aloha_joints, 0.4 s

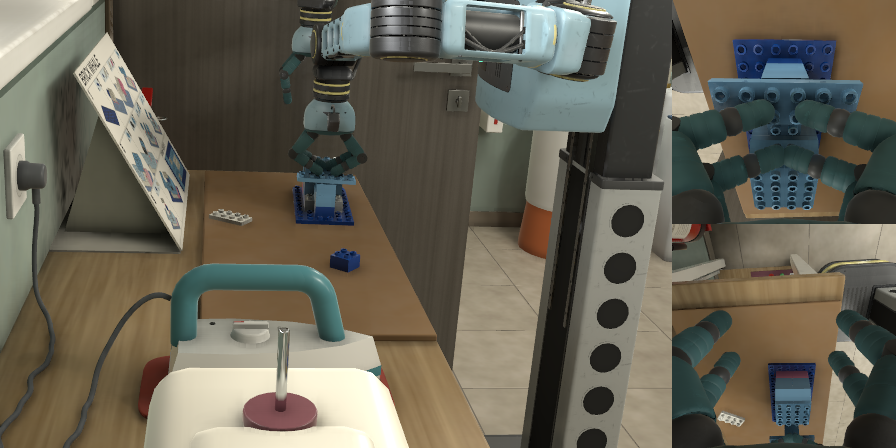R joints 109 70 -104 124 -83 90 56, 391 -261 157, 0 0 -100, -100 5 0, 77, tips 19 -46 131, 19 47 131, -19 46 131, -19 -45 131. L joints 96 23 -105 109 -89 77 82, 390 22 75, 0 0 -100, 100 -5 0, 12, tips 19 14 108, 19 -14 109, -19 -5 108, -19 6 108. Torso joints 656. Base. Camera 583 1559 506, -13 -94 -31, -99 12 6
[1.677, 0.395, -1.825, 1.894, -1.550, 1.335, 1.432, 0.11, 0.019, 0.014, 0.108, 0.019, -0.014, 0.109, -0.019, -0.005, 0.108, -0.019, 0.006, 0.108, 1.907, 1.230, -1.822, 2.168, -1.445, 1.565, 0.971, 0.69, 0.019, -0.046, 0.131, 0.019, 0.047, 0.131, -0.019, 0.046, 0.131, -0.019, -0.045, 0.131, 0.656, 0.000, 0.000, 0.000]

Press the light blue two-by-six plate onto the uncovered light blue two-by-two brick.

[1.653, 0.388, -1.842, 1.877, -1.572, 1.315, 1.427, 0.00, 0.019, 0.010, 0.106, 0.019, -0.007, 0.105, -0.019, 0.000, 0.105, -0.019, 0.001, 0.104, 1.906, 1.225, -1.823, 2.159, -1.443, 1.565, 0.967, 0.68, 0.019, -0.047, 0.131, 0.019, 0.047, 0.131, -0.019, 0.046, 0.131, -0.019, -0.045, 0.131, 0.655, 0.000, 0.000, 0.000]
